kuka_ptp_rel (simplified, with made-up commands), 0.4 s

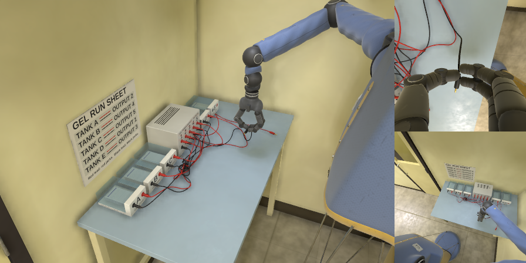R joints 91 63 -111 119 -71 -9 -43, 595 -399 155, 0 1 -100, -99 -11 0, 0, tips 0 -13 159, 15 7 160, -15 10 161. Torso joints 910. Base. Camera 136 843 1016, 43 -71 -55, -86 -51 -2

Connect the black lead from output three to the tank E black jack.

PTP_REL {A1 1.97, A2 1.31, A3 3.06, A4 -11.29, A5 -2.45, A6 6.00, A7 10.89}
SET_thumb({thumb_x 0.0, thumb_y 1.1, thumb_z -0.6})
SET_index({index_x 0.0, index_y -1.2, index_z -1.0})
